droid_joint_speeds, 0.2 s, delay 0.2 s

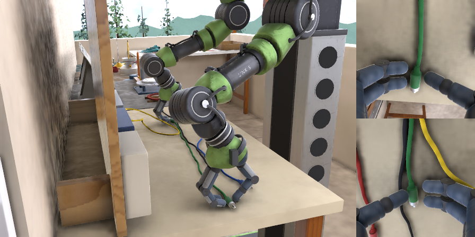R joints -2 -14 84 -8 -109 -4, 262 -242 9, 0 -9 -100, 99 13 -1, 18, tips 0 -18 129, 12 17 130, -12 17 130. L joints 22 -7 76 -18 -105 -19, 285 352 1, -1 8 -100, -100 -2 1, 21, tips 0 20 129, 12 -18 130, -12 -18 130. Torso joints 837. Base. Camera 550 942 395, -25 -92 -30, -96 27 -3

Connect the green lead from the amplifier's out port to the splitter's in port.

[0.00, 0.04, -0.09, 0.01, 0.05, 0.01, 0.84, 0.000, 0.000, 0.000, 0.000, 0.000, 0.000, 0.000, 0.000, 0.000, 0.00, 0.00, 0.00, 0.00, 0.00, 0.00, 0.83, 0.000, 0.000, 0.000, 0.000, 0.000, 0.000, 0.000, 0.000, 0.000, 0.000, 0.000, 0.000, 0.00]
